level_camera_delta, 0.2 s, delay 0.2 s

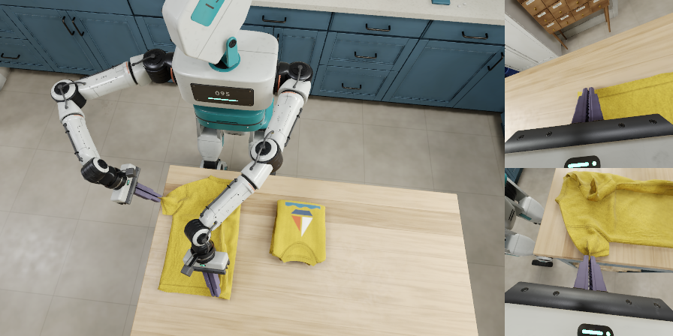R -352 1124 369, 50 87 -6, -14 1 -99, 4. L -118 1110 47, 14 81 -57, -96 26 14, 2. Base. Camera 1155, 0 92 40, 100 0 0

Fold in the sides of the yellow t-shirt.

R500500500500500500497 L491512501497504494498 B500500500
